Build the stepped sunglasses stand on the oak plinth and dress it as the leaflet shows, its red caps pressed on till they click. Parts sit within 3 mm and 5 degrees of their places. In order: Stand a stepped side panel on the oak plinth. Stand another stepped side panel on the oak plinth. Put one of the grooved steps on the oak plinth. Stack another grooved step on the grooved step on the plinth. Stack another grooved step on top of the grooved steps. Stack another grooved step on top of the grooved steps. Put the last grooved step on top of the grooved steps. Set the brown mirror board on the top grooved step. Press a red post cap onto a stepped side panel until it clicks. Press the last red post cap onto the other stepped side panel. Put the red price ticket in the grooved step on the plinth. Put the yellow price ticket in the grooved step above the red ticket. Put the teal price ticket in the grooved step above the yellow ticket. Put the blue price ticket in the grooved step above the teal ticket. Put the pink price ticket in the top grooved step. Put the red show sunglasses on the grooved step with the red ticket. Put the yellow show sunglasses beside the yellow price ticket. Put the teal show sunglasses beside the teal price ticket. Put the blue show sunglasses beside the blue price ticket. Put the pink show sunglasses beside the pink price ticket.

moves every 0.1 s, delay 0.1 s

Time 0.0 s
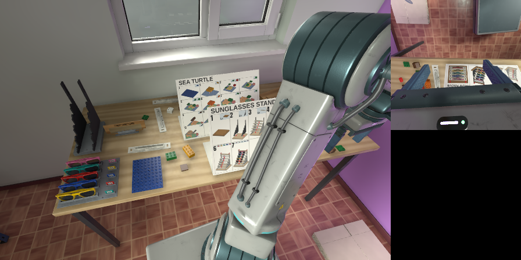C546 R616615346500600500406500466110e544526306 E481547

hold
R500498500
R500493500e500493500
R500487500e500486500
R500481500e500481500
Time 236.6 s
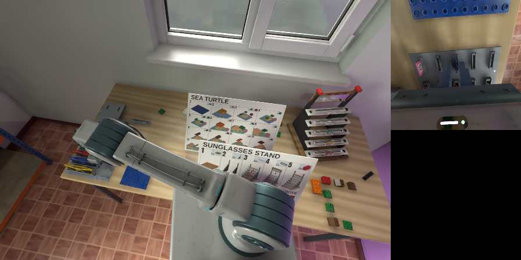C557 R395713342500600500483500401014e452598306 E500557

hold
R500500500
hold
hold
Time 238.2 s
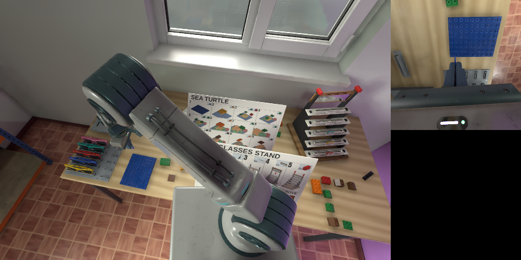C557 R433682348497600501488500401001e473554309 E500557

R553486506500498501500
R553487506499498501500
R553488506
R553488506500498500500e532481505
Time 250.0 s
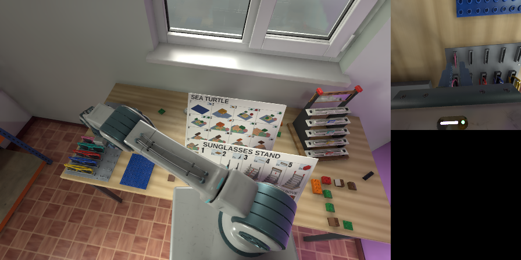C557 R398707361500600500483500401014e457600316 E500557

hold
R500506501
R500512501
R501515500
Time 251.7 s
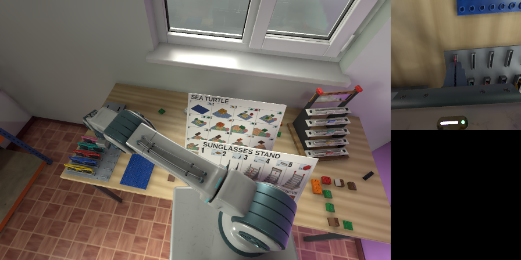C557 R399709361500600500483500401001e457598317 E500557

R530461500e510446495
R541467501
R547473500
R551478500
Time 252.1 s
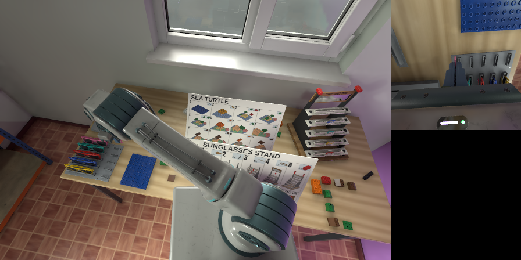C557 R413694362499600500483500401001e464575316 E500557

R552482500500499500500
R553485500500498500500
R554486500500498501500
R554487499500498501500
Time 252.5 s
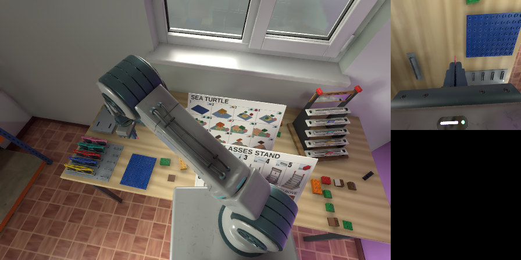C557 R435686362499600500485500401001e476559318 E500557

R554488499500498500500
R554490500500498500500e530477505
R553490500499498501500e531479506
R554490499499498501500
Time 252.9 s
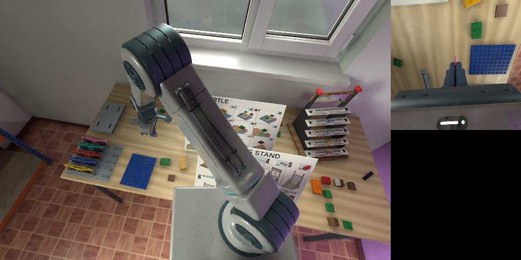C557 R461680362497600500489500401001e490548321 E500557

R554491499500498501500
R554492498500498500500
R554491498500498500500
R554491499500498501500
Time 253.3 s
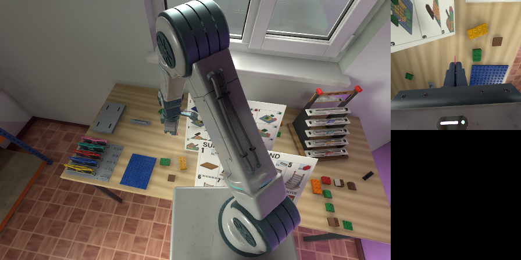C557 R481677361496600501491500400001e505540323 E500557

R554491498500498501500
R555492498500498501500
R554492498500498501500
R554492498500498501500
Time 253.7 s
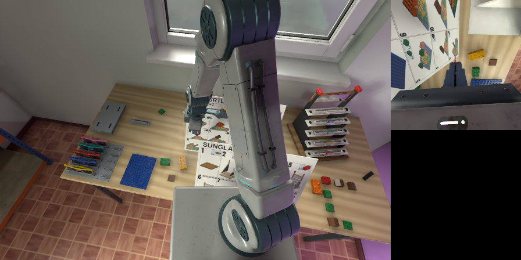C557 R505673361494600501494500400001e524535324 E500557

R554491498
R554491498499498500500
R554492499499498501500e534495493
R554493499500498501500
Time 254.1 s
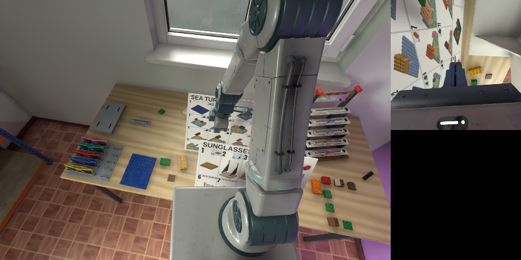C557 R531669360492600500498500400001e540532321 E500557

R554493499500498501500
R555493500500498501500
R555493501500498501500
R554493502500498500500
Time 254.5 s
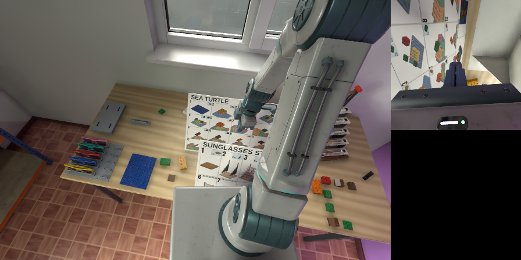C557 R552666360490600500500500400001e555531318 E500557

R554493502500498500500
R554494504500498501500
R555495505500498501500e525507498
R554496507500498501500e523509500
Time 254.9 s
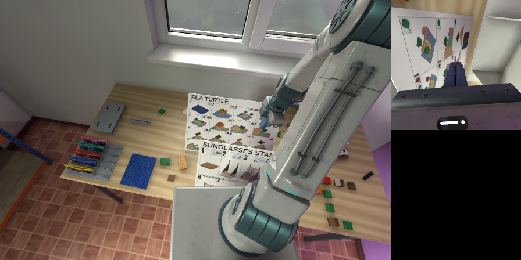C557 R575664362489599500504500400001e566533315 E500557

R553496508500498500500e524511501
R554496510500498500500e526513503
R554496511500498501500e526515504
R553498513500498501500
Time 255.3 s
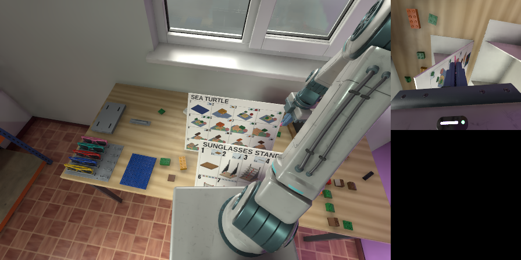C557 R602662367488599499507500400001e577538317 E500557

R552498515500498501500
R550498516
R548499516500499500500
R539500514500499500500
